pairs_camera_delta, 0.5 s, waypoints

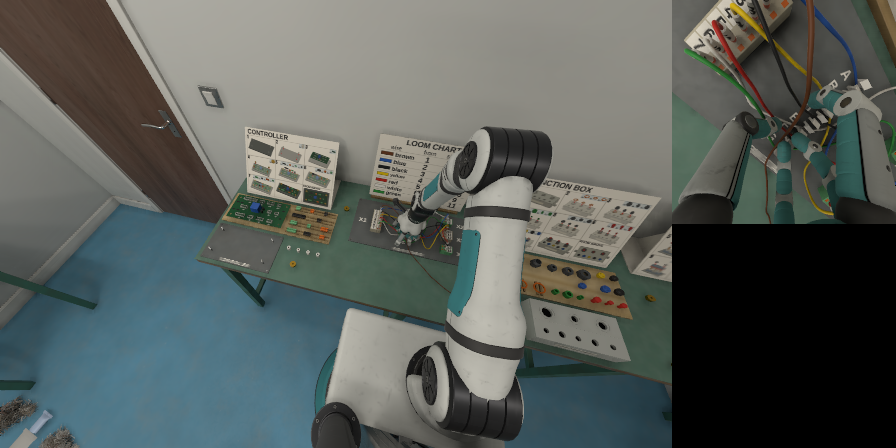R 286 34 1010, 0 40 92, 95 29 -13, 20, tips 0 -18 147, 53 -17 147, 11 14 147, -11 15 147, -53 -17 146. Base. Camera 1760, 0 -55 -83

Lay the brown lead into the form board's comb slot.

position x=+0 y=+0 z=+0 grip=-9 thumb thumb_x=+0 thumb_y=+9 thumb_z=+0 index index_x=+0 index_y=+0 index_z=+0 middle middle_x=-3 middle_y=-5 middle_z=+0 ring ring_x=+0 ring_y=+0 ring_z=+0 little little_x=+0 little_y=+0 little_z=+0 | base forward=+0 left=+0 turn_left=+0.0
